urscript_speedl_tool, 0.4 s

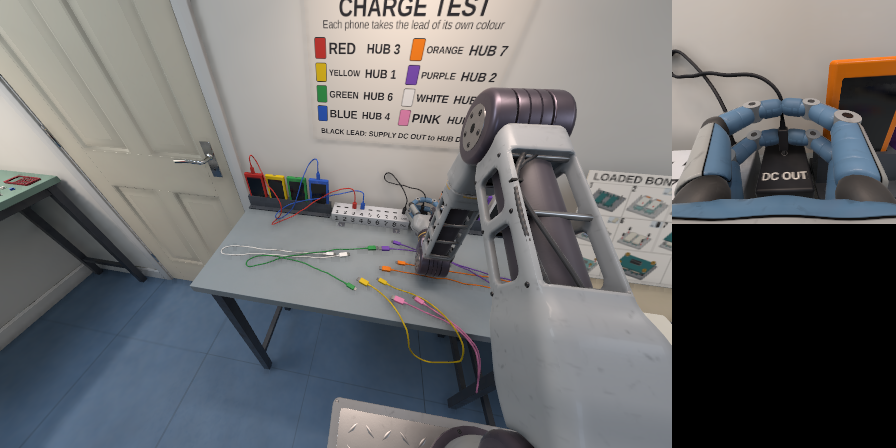R 309 475 632, 18 -9 98, 98 3 -17, 0, tips 18 -8 132, 18 4 133, -18 9 130, -18 -11 130. Base. Head 9 42. Camera 1415, 0 67 74, 100 0 0

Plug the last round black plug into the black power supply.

speedl(in_tool([0.002, -0.002, -0.004, 0.00, 0.00, 0.00]), a=5)
rq_move(255)
set_thumb([0.000, 0.000, 0.000])
set_index([0.000, -0.003, -0.002])
set_middle([0.000, 0.000, 0.000])
set_ring([0.000, 0.000, 0.000])
set_base([0.000, 0.000, 0.000])
set_head([0.00, 0.00])
